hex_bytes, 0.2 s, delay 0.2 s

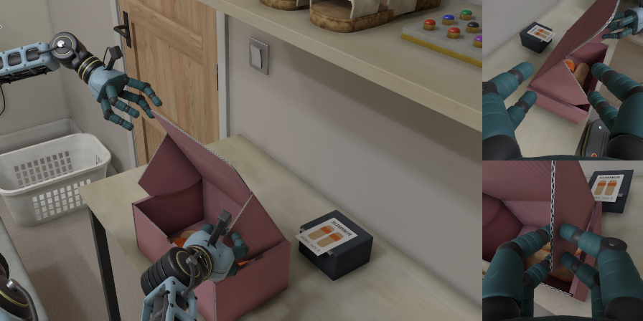R -23 648 744, 34 44 83, 83 27 -49, 0, tips 19 -9 131, 19 4 129, -19 4 129, -19 -8 132. L -212 531 1033, 76 46 -46, -47 -10 -88, 60, tips 18 38 131, 19 -38 131, -19 -39 131, -19 38 131. Base. Camera 1741, 0 53 85, 100 0 0

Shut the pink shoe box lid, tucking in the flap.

801800805800800800FFF8008008008008008008008008008008008009987638DD7087ED8E8766800800800800800800800800800800800800800800800
